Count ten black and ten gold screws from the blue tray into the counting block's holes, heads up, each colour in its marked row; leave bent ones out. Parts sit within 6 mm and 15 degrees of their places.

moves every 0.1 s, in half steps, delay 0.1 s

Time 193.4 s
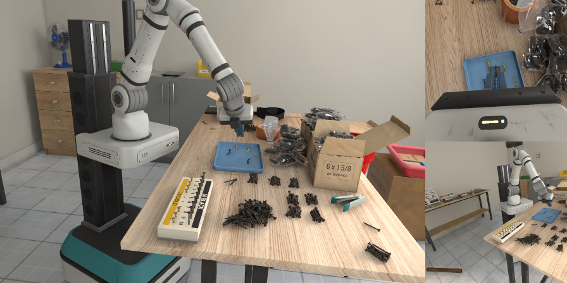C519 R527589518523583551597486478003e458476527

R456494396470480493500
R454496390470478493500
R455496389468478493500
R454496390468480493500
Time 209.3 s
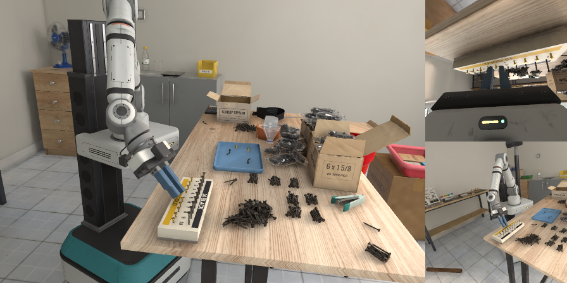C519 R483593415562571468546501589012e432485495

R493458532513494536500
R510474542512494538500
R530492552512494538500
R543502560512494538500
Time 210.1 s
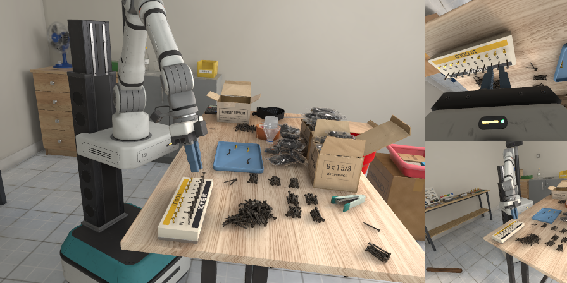C519 R495587436521597485534507594012e443478510

R561510570510494537500
R561508570510494537500
R561510570513494536500
R563510571513494536500
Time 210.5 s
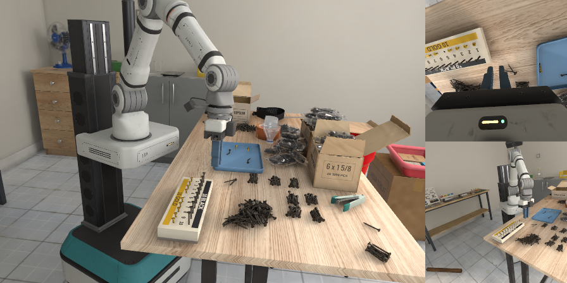C519 R507589450495600492527509596012e455481513

R563510571513494536500
R563510571511492535500
R558508567511492535500
R555508563511494535500
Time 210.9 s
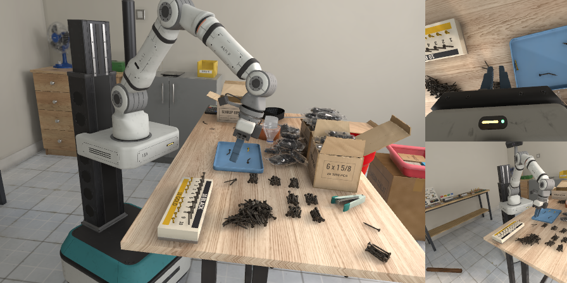C519 R520591465470596499520508598012e470489514

R547508553513494536500
R538508543513494536500
R528510530513494536500
R518514519511494535500
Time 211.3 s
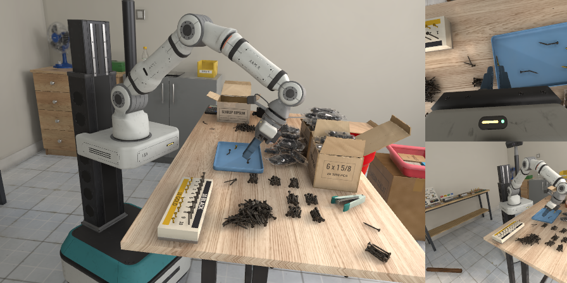C519 R529593475447585504514504599012e486501514

R509516508510494533500
R503514503508494526500
R500508500504496515500
hold
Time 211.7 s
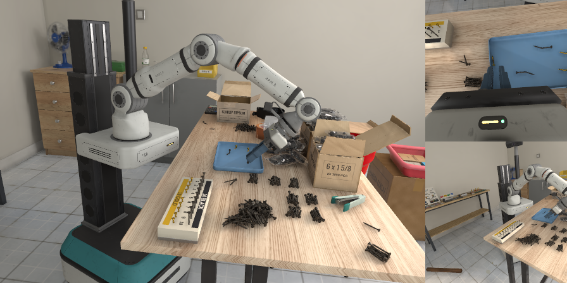C519 R531596477430571506510501600012e496515513

hold
R500500500
R500500500500500500488
R491500500
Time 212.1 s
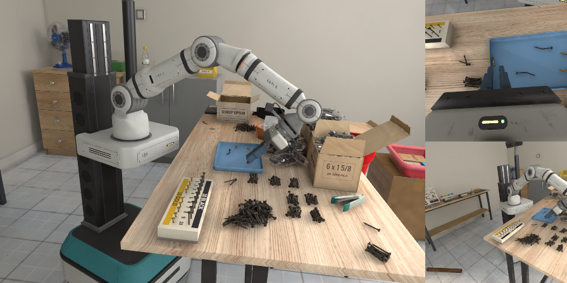C519 R531596477429571506509501600012e497517513

R480502502
R468506503501500498500
R460512502501498498500
R462516501
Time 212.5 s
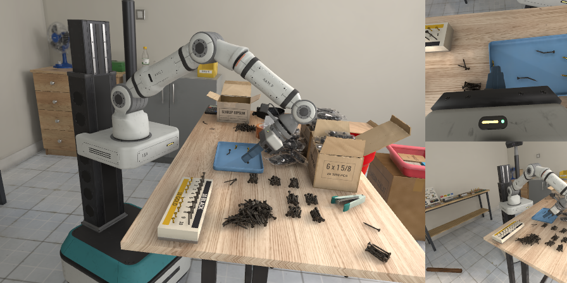C519 R526597477430571506509500600000e495514513

R471520502
R484520502
R493518501
R500512500
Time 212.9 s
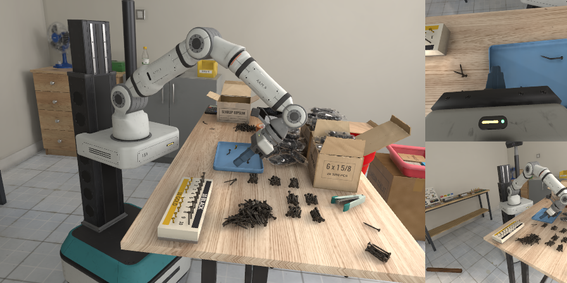C519 R521601477430571506508500600000e493511513

R500506500
R501502503
hold
R501502507
